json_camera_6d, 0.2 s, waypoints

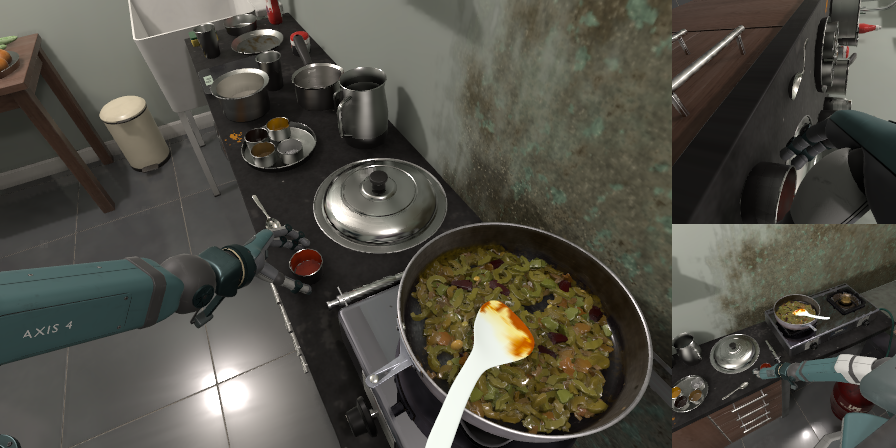R -61 74 698, 76 35 54, -14 -73 67, 80, tips 15 -1 125, 21 94 125, 4 94 125. Camera 589, -10 -66 -74
{"arm": {"position": [-0.061, 0.074, 0.698], "rotation": [-0.630, 0.585, 0.511, -0.139, -0.732, 0.667], "gripper": 0.080, "thumb": [0.015, -0.001, 0.125], "index": [0.021, 0.094, 0.125], "middle": [0.004, 0.094, 0.125]}}

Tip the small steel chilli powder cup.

{"arm": {"position": [-0.059, 0.074, 0.700], "rotation": [-0.629, 0.585, 0.511, -0.138, -0.732, 0.667], "gripper": 0.074, "thumb": [0.015, 0.003, 0.125], "index": [0.021, 0.088, 0.125], "middle": [0.004, 0.089, 0.125]}}
